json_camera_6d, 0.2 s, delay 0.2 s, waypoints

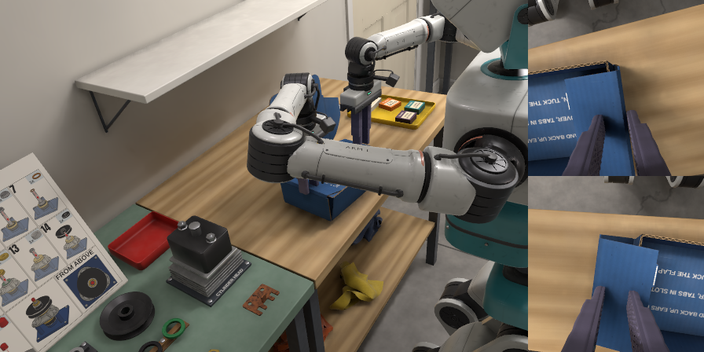R 270 -94 1273, 12 83 55, -67 47 -57, 28. L 111 21 1129, 15 82 56, -67 50 -55, 28. Base. Camera 761, -15 -82 -56
{"right": {"position": [0.270, -0.094, 1.273], "rotation": [0.735, 0.298, -0.610, -0.668, 0.474, -0.573], "gripper": 0.028}, "left": {"position": [0.111, 0.021, 1.129], "rotation": [0.730, 0.291, -0.618, -0.667, 0.498, -0.554], "gripper": 0.028}, "base": [0.000, 0.000, 0.000]}

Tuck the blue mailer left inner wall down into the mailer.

{"right": {"position": [0.276, -0.079, 1.287], "rotation": [0.736, 0.288, -0.612, -0.661, 0.502, -0.558], "gripper": 0.028}, "left": {"position": [0.107, 0.041, 1.141], "rotation": [0.729, 0.289, -0.620, -0.667, 0.501, -0.551], "gripper": 0.028}, "base": [0.000, 0.000, 0.000]}
